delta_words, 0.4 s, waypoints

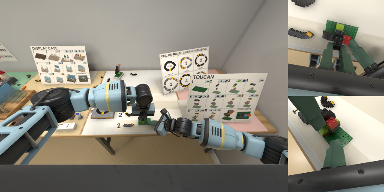R 39 571 295, -69 60 41, 51 0 86, 0. L -4 524 295, -1 100 1, 100 1 2, 14. Base. Head 0 48. Camera 590, 0 74 67, 100 0 0

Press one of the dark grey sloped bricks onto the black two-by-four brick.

R right 1 down 8 near 1 tipnear 1 tipright 1 L left 1 tipaway 0 open 15 B500500500
